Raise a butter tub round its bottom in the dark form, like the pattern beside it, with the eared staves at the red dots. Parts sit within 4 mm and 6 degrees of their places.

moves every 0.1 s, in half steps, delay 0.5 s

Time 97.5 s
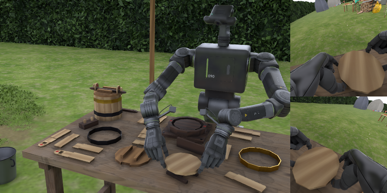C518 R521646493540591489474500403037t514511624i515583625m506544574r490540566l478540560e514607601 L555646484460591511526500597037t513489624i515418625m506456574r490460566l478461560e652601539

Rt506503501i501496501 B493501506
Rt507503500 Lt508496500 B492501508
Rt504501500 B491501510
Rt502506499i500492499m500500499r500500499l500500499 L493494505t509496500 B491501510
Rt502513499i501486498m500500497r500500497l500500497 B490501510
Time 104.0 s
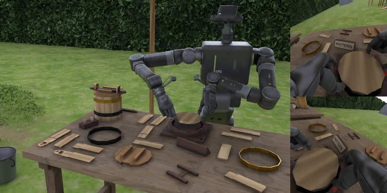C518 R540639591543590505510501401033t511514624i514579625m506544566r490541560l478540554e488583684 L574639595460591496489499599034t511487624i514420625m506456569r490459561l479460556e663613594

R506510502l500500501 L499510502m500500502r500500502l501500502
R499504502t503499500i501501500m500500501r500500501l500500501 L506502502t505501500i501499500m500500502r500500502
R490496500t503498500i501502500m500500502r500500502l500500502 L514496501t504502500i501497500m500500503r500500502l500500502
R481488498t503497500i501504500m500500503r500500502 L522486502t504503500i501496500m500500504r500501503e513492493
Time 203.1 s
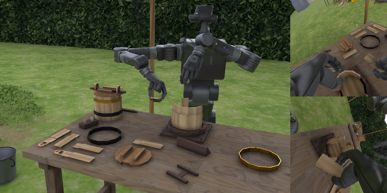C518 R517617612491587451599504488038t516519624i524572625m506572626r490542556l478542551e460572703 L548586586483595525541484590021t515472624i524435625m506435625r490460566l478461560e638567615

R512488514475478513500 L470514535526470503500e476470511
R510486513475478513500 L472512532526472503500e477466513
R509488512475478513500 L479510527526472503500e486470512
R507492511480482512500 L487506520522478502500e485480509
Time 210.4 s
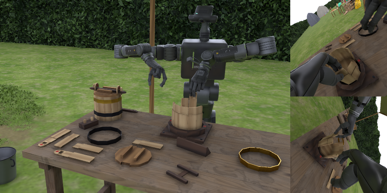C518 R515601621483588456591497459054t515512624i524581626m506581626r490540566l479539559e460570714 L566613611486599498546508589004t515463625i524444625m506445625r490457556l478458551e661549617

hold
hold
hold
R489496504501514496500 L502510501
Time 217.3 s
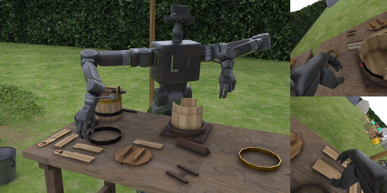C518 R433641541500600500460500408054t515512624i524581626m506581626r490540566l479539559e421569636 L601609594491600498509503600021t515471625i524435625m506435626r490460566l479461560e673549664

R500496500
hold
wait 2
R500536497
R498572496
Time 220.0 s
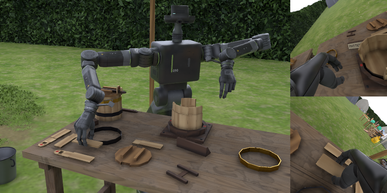C518 R433649540500600500460500408039t515519624i524572625m506573625r490540558l479540553e422570633 L601609594491600498509503600021t515471625i524435625m506435626r490460566l479461560e673549664

R549464503492468517500r499501499e493500515 L503488477509492507500
R558460504491464518500e495502513 L504486472510492510500
R562462503491464518500e496502512 L505482468510492510500
R566462503491464518500 L504480465511492509500
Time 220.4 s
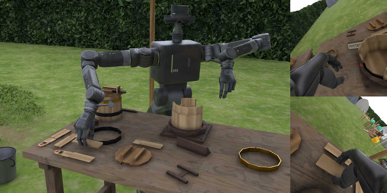C518 R433649540500600500460500408038t515519624i524572625m507572625r490541557l478541552e422570633 L601609594491600498509503600021t515471625i524435625m506435626r490460566l479461560e673549664

R570464502492466517500 L504480462511492509500
R576464501492466517500 L504480460511492509500
R582464503491464518500 L505478458509494507500
R586464504491464518500 L505478458507494508500
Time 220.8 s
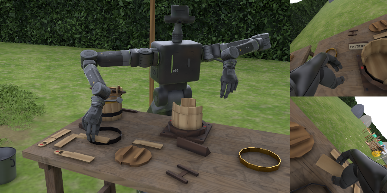C518 R444641540488599492486490402038t515519624i524572625m507572625r490542556l478541551e421570636 L601606589485599505503496600021t515471625i524435625m506435626r490460566l479461560e671548661

R590464505492464519500 L504478460507494508500
R592466506494466518500 L505478461508494506500
R596468507492466517500 L504476460508494506500e475494473
R599468507491466518500 L502476458507496508500e475496473
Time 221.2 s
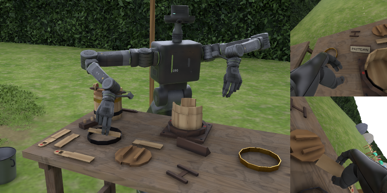C518 R458634541479596481512484402038t515519624i524572625m507572625r490542556l478541551e421570635 L601602580478597512498488599021t515471625i524435625m506435626r490460566l479461560e668547656

R601468508492466519500 L501476460507496508500e474498472
R604468510492466519500 L501478463507496508500e474500472
R607470513492466519500 L500478462508496506500
R610470512492466519500 L500476462508496506500
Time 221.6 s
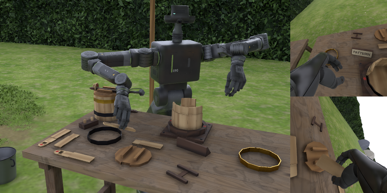C518 R475628541473592471535482408038t515519624i524572625m507572625r490542556l478541551e422571631 L602598573474595516495483598021t515471625i524435625m506435626r490460566l479461560e665548652

R609474514492466519500t499511498i500495499m499495499r500501499 L497476462508496509500
R612474516490466520500e553500430 L497476462508496509500
R608474518490466520500 L496476463507496508500
R608474518491466521500 L494476462507496508500
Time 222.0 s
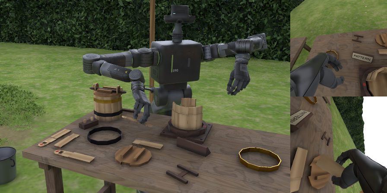C518 R496622542469586459559483421038t515519624i524572625m507572625r490542556l478541551e427573621 L602594564468593520494477597021t515471625i524435625m506435626r490460566l479461560e660547646

R606476520492466519500 L491476463508496509500
R605478522491466518500 L488478463508496509500
R602478522490466520500e573488446 L486482466509498512500
R601478521490466520500t502511499e578482449 L483486469509498512500
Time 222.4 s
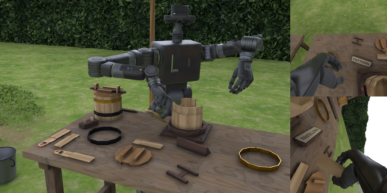C518 R518617545469578446578489439038t514519624i524572625m506573625r490543556l478541551e437574607 L601589556462589525493470595021t515471625i524435625m506435626r490460566l479461560e653548639

R598480521490466520500e577480457 L484492475507498513500
R594482520490466520500 L483500479507498513500
R586482520490466520500 L486502489506498512500
R581484520490466520500 L493504499503500505500
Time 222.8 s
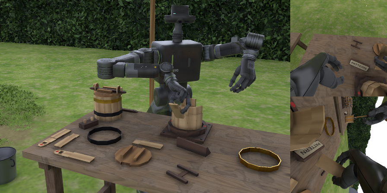C518 R543611548474569432593499463038t514519624i524572625m506573625r490543556l478541551e455573591 L598584547455584530493463593021t515471625i524435625m506435626r490460566l479461560e639549630

R574484520488466519500 L500498503
R566484516489468517500
R560486514490466520500
R554486512490466520500e536472493
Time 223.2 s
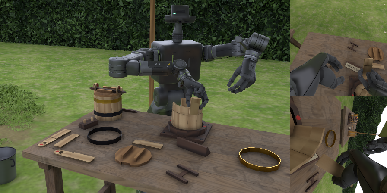C518 R563608552482560422598512487038t515519624i524572625m506573625r490543556l478541551e470569584 L594584542447577534495457590021t515471625i524435625m506435626r490460566l479461560e627552625

R538490510492474514500
R519492505495486506500
hold
hold
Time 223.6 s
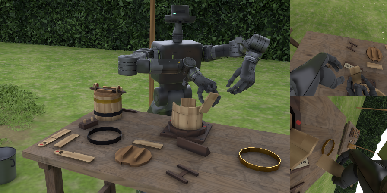C518 R576605554492553416597523506038t515519624i524573625m506573625r490543556l478541551e479566581 L594584542446577534496457590021t515471625i524435625m506435626r490460566l479461560e626552624

hold
hold
hold
L499498504
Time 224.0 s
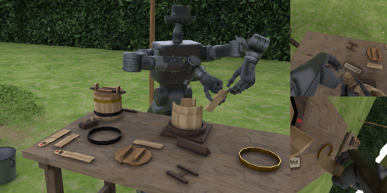C518 R583603555501548412593532519038t515519624i524573625m506573625r490543556l478541551e484562580 L594584542446577534496457590021t515471625i524435625m506435626r490460566l479461560e626552624

R499498504 L498498506
L498496506
hold
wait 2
L489518514500498500500
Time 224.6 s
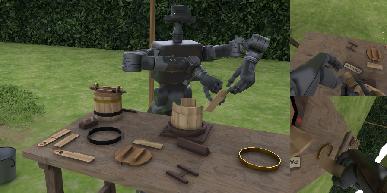C518 R583603555501548413593532519038t515519624i524573625m506573625r490543556l478541551e484562580 L594584542446577534496457590021t515471625i524435625m506435626r490460566l479461560e626552624

L479534524502498501500t500496500i500503500m500503500
Rt500511498m500495499 L480536525t500494500i500505500m500505500
L484524518t500494500i500505500m500506500
L490514510t500494500i500505500m500506500e509502505
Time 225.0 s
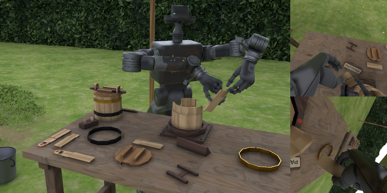C518 R582603556501548413593532519038t515519624i524573625m506573625r490543556l478541551e484562580 L594584542446577534496457590021t515471625i524435625m506435626r490460566l479461560e627552624

L495504506t500494500i500505500m500506500
Lt500494500i500505500m500506500
Lt500499499i500506500m500501499
Lt501494498i499502499m500503498
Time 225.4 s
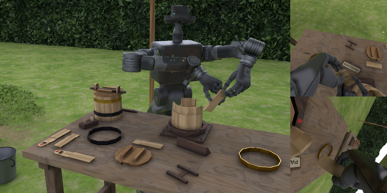C518 R582603556501549413593532519038t515519624i524573625m506573625r490543556l478541551e484562580 L590590545446577534495456590013t515467625i524439625m506439626r490460566l479461560e635555627

Lt501489496i499503498m500504497r500500498l500500498
Lt501485495i498503498m500505498r500500497l501500497
Rt500508498i500496499m500496499 Lt501487496i499504498
Rt500503500i500499500m500499500 Li499505498m499506498r500500497l501499497
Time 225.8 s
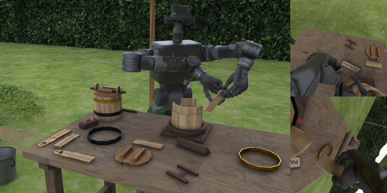C518 R582603556501549413593532519038t514519624i524573625m506573625r490543556l478541551e484562580 L589591546446577534495456590005t515463625i524443626m506443626r490460566l479461560e635554627

Rt500499500i500501500m500501500 Lr500500497
Rt500499500i500502500 Lm499506497r500500497l500500498
Rt500499500i500502500m500502500 Lr500500497l500500498
Rt500498500i500503500m500503500
